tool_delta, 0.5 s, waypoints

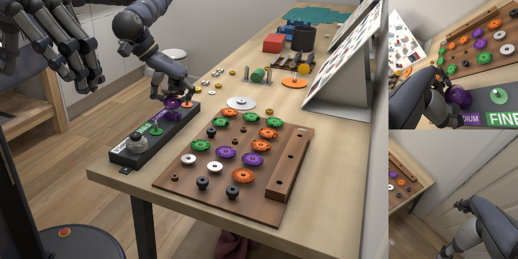R -170 140 369, 0 100 0, 96 0 -27, 96, tips 15 -12 123, 21 106 124, 4 106 125, -13 107 122, -28 104 102. L -60 394 799, 1 100 0, -100 1 9, 27, tips 16 -18 107, 17 -76 108, 6 -45 63, -10 -43 56, -22 -42 51. Base. Camera 472, 0 51 86, 100 1 0

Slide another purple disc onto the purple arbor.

R500500500 L498502502499511499485t500496499i500505499m500500501r500501500l501500500 B500500500
